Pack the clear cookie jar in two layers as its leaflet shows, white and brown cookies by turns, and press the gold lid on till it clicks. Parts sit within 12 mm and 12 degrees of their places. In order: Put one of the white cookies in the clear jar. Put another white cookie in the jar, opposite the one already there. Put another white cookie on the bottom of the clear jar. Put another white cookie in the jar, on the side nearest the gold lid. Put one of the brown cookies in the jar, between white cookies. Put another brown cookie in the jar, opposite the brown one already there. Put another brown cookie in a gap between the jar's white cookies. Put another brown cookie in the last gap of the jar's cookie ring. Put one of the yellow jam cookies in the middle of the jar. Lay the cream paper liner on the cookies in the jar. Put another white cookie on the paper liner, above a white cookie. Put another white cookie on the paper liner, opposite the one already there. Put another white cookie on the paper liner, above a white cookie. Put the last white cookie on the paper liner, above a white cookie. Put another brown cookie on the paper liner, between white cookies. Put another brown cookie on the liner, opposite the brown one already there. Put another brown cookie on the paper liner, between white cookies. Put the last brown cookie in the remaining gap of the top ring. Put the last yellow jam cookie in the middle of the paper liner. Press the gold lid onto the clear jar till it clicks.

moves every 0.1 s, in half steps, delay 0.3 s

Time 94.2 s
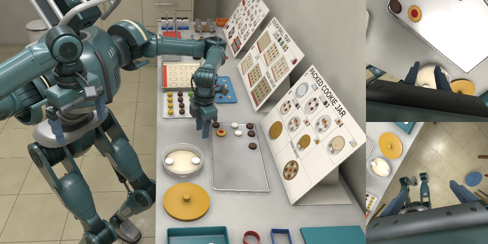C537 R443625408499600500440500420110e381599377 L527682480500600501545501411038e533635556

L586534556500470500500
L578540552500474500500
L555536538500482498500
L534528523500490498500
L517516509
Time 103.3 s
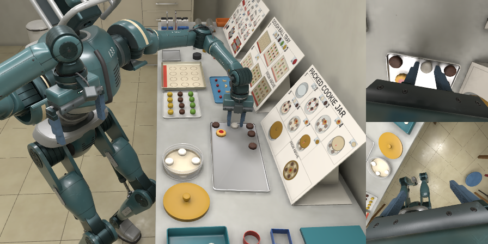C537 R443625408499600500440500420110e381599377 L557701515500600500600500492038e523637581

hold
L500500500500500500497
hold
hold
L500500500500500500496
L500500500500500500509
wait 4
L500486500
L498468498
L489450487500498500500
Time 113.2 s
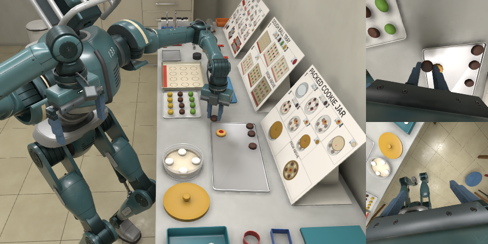C537 R443624408499600500440500420110e381598377 L533687508498600501592503460029e523634581

L436484417503518508500
L436490419504518506500
L434494419504518506500
L436502419504518506500
L440514421504516506500
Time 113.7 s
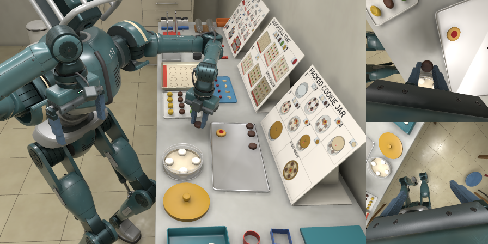C537 R443624408499600500440500420110e381599377 L515681485491599506583511445029e534637555

L445526430504514506500
L459528451502510504500
L478524472500506502500
L491514487
hold
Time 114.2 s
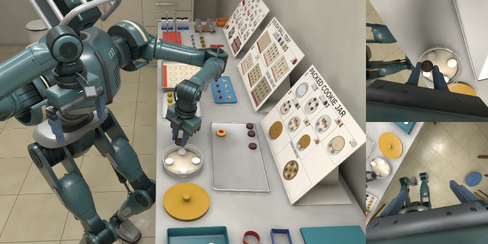C537 R443625407499600500440500420110e381599377 L500686466487598512574517435029e534641529

hold
hold
L500516500
L498530500502500500500
L498534502
L498532502
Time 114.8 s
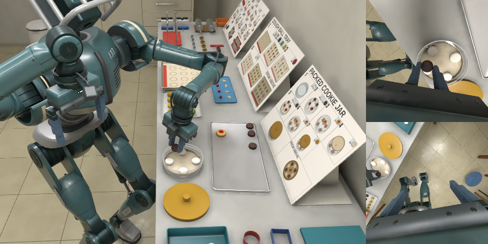C537 R443625408499600500440500420110e381599377 L499688464487598511573517434029e533643527

L498528502
L498520502500500500510
L500510502500500498503
hold
hold
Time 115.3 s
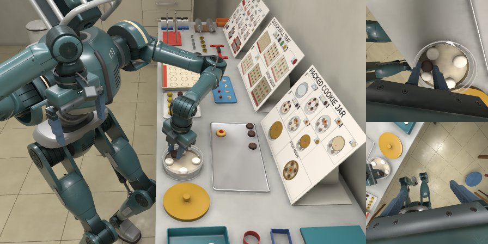C537 R443625408499600500440500420110e381599377 L498696465487598512573518434029e532646527

L500500500
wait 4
L500484500
L502466500
L512444503498502500500
L526432506498506500506
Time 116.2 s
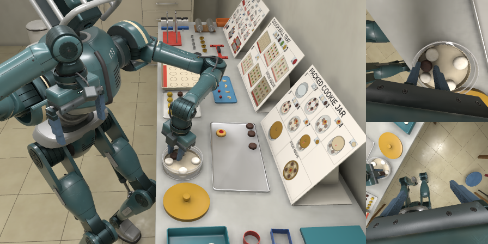C537 R443625408499600500440500420110e381599377 L498697465488598513573518434032e532646527

L553442514498510498500e510460529
L581462522496512496500e511450545
L598482525494514496500e508460553
L604494526494516496500e504484552
L606502528494516496500e501492546
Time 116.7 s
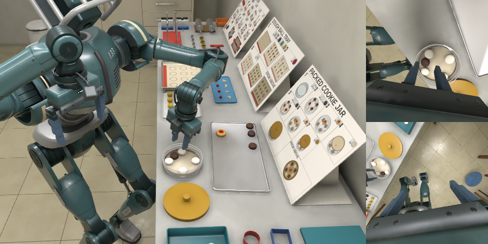C537 R443624408499600500440500420110e381598377 L507682467489599511570515430038e535636534

L604506528494516496500
L604510526494516494500
L604514526494518494500
L604518526494518496500
L600524525492516495500
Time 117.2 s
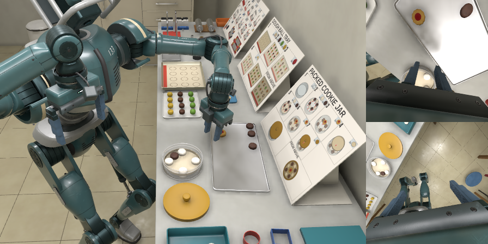C537 R443625408499600500440500420110e381598377 L535681475494600507559509420038e535633546

L594534525494514496500
L587540522494512498500
L563536515496510498500
L535526509
L514516501498502498500
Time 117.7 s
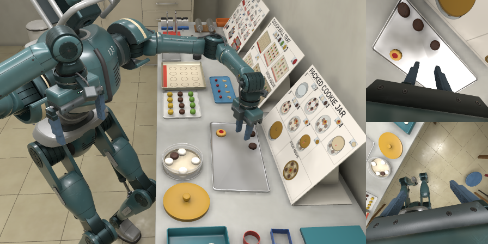C537 R443625408499600500440500420110e381598377 L563688482498600502546502411038e534635550

hold
L500500500
hold
hold
L498508498
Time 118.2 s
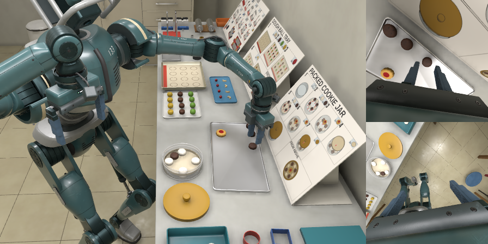C537 R443625408499600500440500420110e381598377 L570693484500600500543500410038e534636550

L498518498
L498528498502500498500
L498532498
L498528498
L500518500
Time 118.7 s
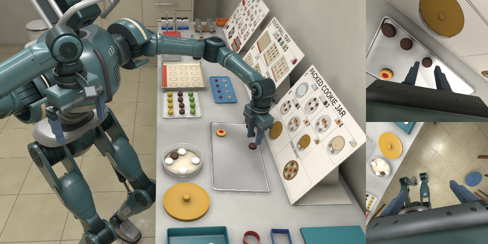C537 R443625408499600500440500420110e381598377 L570696484500600500543500410038e534638549

hold
L500504500
L500502500500500500490
hold
hold
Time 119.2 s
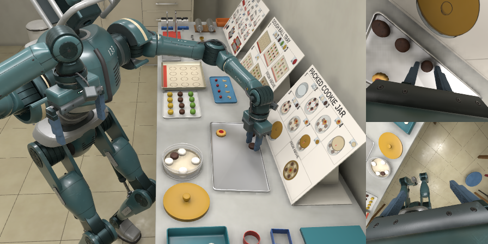C537 R443625408499600500440500420110e381598377 L570701483501600501543500410038e534639549

L500500500500500500497
hold
hold
L500500500500500500496
L500498500500500500509
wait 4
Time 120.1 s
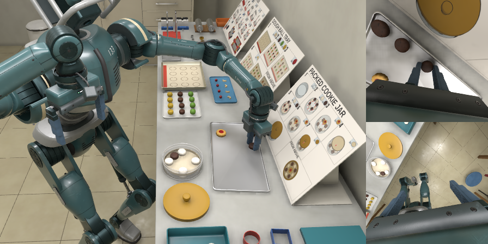C537 R443625408499600500440500420110e381598377 L570701483501600501543500410029e534639549

hold
L500484500
L498466500
L481444491498494500500
L461432479496490498500
L436440467494486498500
L417458458494484498500
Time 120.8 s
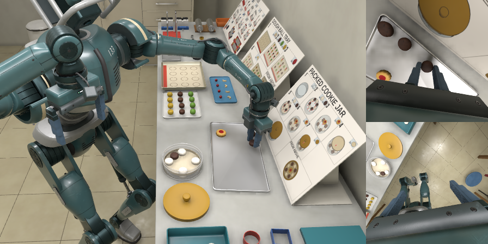C537 R443625408499600500440500420110e381598377 L568694483501600500545500411029e534637550

L409472453494484498500
L407480453492482497500
L405486453492482497500
L403490451494482496500
L403494451494482496500
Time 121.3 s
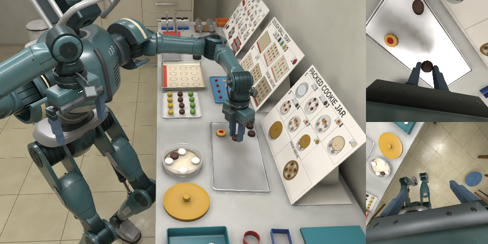C537 R443625408499600500440500420110e381598377 L546683471505600494558492419029e535634548

L405500451494482496500
L411514455494484498500
L417526458494486498500
L442528472496490498500
L465524483498494498500
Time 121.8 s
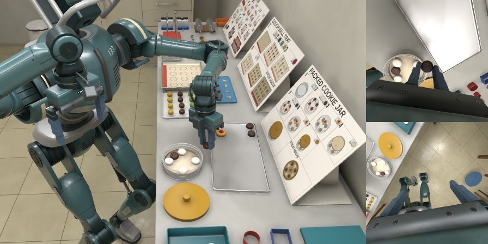C537 R443625408499600500440500420110e381598377 L520683458510599490570486430029e535637535

L484514493
hold
hold
L498514498
L498530494e498506496
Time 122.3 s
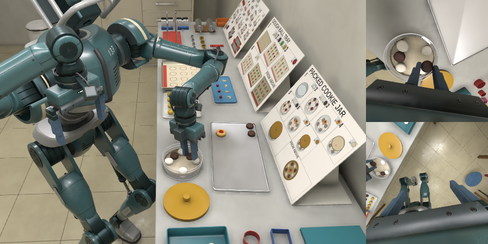C537 R443625408499600500440500420110e381598377 L511687453513599489573483434029e533640528

L500536494
L502534496
L502528498
L502520498498500500510
L500510500498500500503
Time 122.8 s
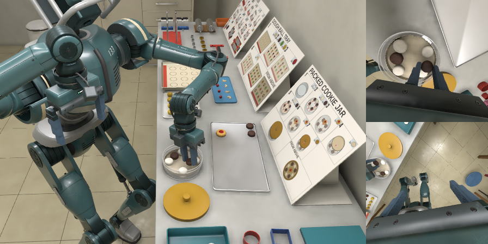C537 R443625408499600500440500420110e381598377 L511695452513599489573483434029e533642528

L500504500
hold
L500500500
hold
hold
hold
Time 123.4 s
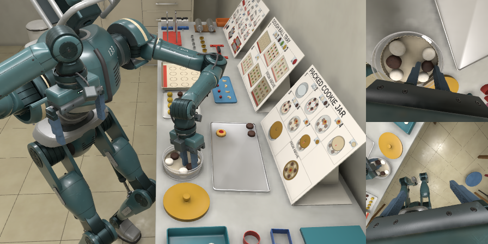C537 R443625408499600500440500420110e381598377 L512697452513598488573483434032e532644528

hold
L500482500
L502462502
L509442509502500500500
L523432518504502502506
L548442536
L570462555504504504500
L581482566506506504500
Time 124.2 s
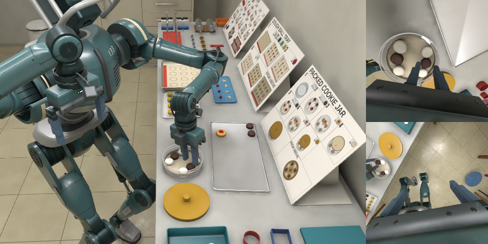C537 R443625408499600500440500420110e381598377 L513688453513599489573483434032e534638530

L585494570506504504500
L585502570506504506500
L587506571506506506500
L587508571506506504500
L585512568506506502500
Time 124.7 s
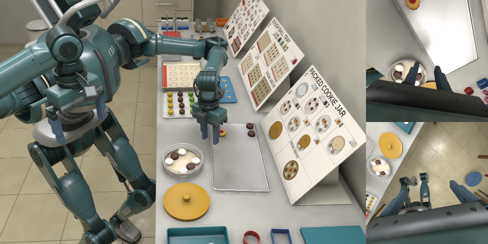C537 R443625408499600500440500420110e381598377 L533680470508599492571489430038e534634550

L585518568506504504500
L585522568506504504500
L579532566506504502500
L572540559506504502500
L553536544504504502500
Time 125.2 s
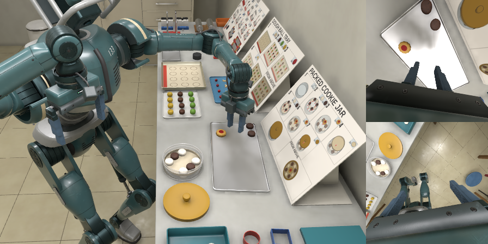C537 R443625408499600500440500420110e381598377 L557684489502600497568496426038e532634563

L532526526
L515514511
L504504502502500498500
hold
L500500498500500500500
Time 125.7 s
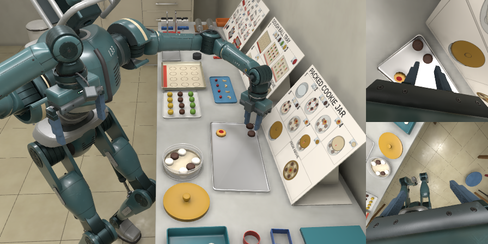C537 R443625408499600500440500420110e381598377 L571692502500600500565500424038e531636565

L500500500
L500502500
L500508500
L500518498
L500530498
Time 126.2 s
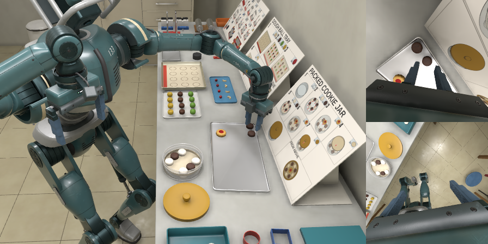C537 R443625408499600500440500420110e381598377 L571693502500600501565500424038e531636564

L500536500
L502530500
L500520500
L500510500498500500500
hold
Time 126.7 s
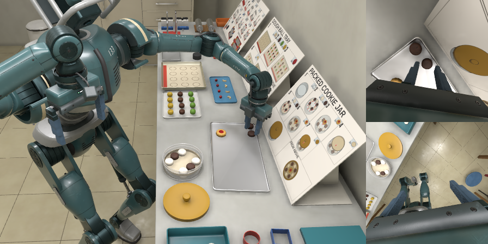C537 R443625408499600500440500420110e381598377 L572699502500600501565500424038e531639564

hold
L500500500500500502490
hold
hold
hold
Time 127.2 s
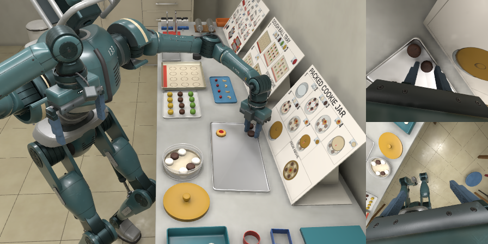C537 R443625408499600500440500420110e381598377 L572701502500600500565500424038e531639564

L500500500500500498497
hold
L500500500500500500496
L500500500500500500508
hold
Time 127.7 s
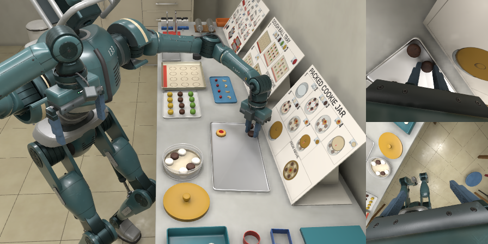C537 R443625408499600500440500420110e381598377 L572701502500600500565500424029e531639564

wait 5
L500484500
L498466500502504502500
L487448491502514502500e504474498
L471442484502526502500e504474498
L456448477504534502500
L448462470504536502500
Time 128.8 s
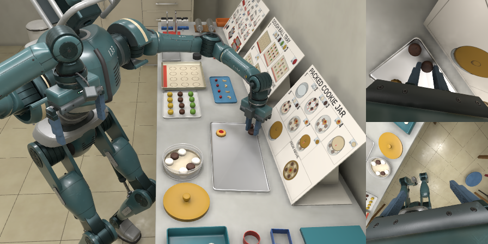C537 R443625408499600500440500420110e381598377 L571696501500600500563501422029e531636564

L444472466504538502500
L442482468506538502500
L444486468506536502500
L444490468504536502500
L446492470504536502500
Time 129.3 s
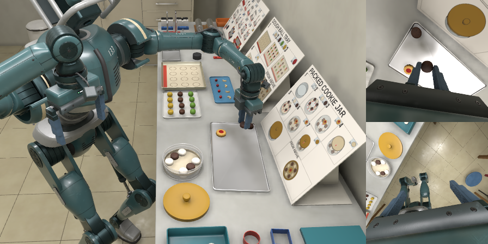C537 R443625408499600500440500420110e381598377 L558685494499600504535504406029e532633561

L448492470504536502500
L448492468504536500500
L448494468506536500500
L448496468506536500500
L446496468504538500500
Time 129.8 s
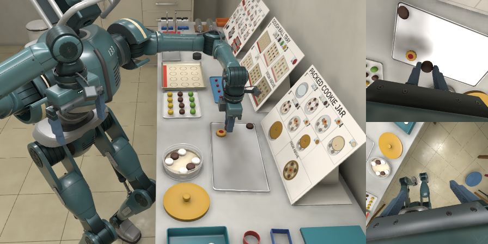C537 R443625408499600500440500420110e381598377 L543682485500600509500509400029e534633553

L446498468504536500500
L444500468504536500500
L442504468504536498500
L442508466502536498500e500488452
L443516464502536498500e498480448
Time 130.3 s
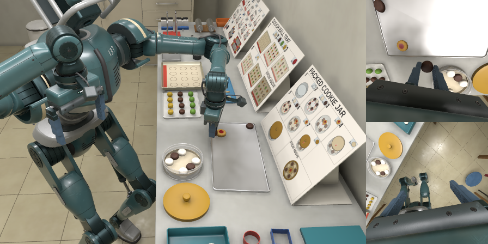C537 R443625408499600500440500420110e381598377 L528681476504599513466513407029e535633542

L444524466504534498500e496492448
L458526475502524500500e495502460
L475520484500516500500e496506476
L490510493
hold
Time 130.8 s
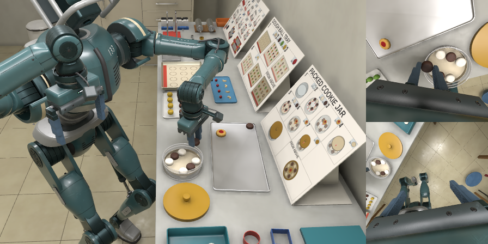C537 R443625408499600500440500420110e381598377 L513686467510598514438517424029e534631528

hold
L500500500
L498502500
L498514500
L500528500500502498500
L502534500
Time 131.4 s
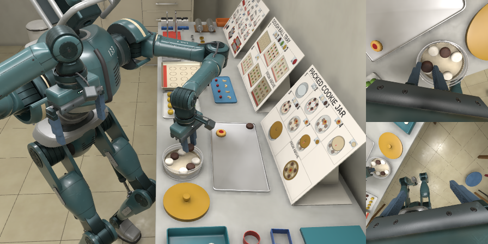C537 R443625408499600500440500420110e381598377 L511688465511599513434517427029e534632527

L502534502
L502528504
L502520502500500500510
L502510500500500500503
hold
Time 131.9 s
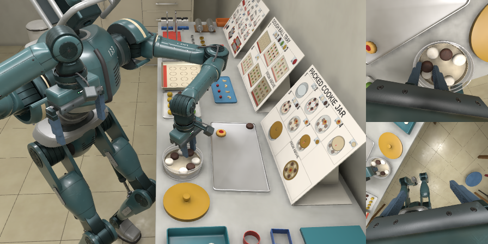C537 R443625408499600500440500420110e381598377 L511695465512598513434518427029e534636527

hold
hold
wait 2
L500486500
L500468500
L506448504500498500500
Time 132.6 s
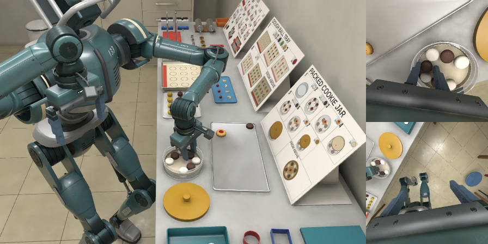C537 R443625408499600500440500420110e381598377 L511697466512598513434518427032e534636527

L515436513500494502506
L534442529498492502500
L555458544496490504500
L570476555496488504500
L576488560496486504500
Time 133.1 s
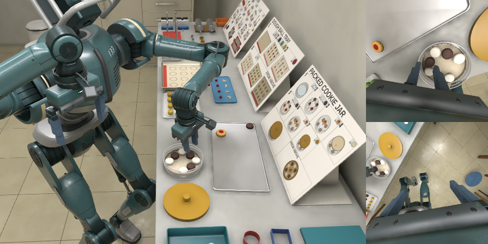C537 R443625408499600500440500420110e381598377 L514685468511599513436517425032e535630532

L578496560496486504500
L578502560496486504500
L578506562496484504500
L578508562494484504500
L578512562494484502500
